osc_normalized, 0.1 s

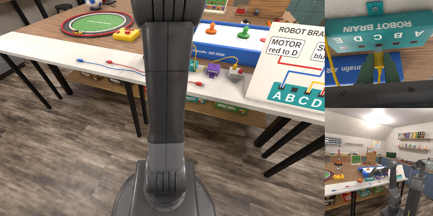R 631 -73 72, 63 -18 -75, 28 96 0, 16. Base. Camera -91 3 457, 66 3 -75, 4 -100 0

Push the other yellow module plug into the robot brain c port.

[0.001, -0.001, -0.025, 0.000, 0.000, 0.000, 1.00, 0.000, 0.000, 0.000]
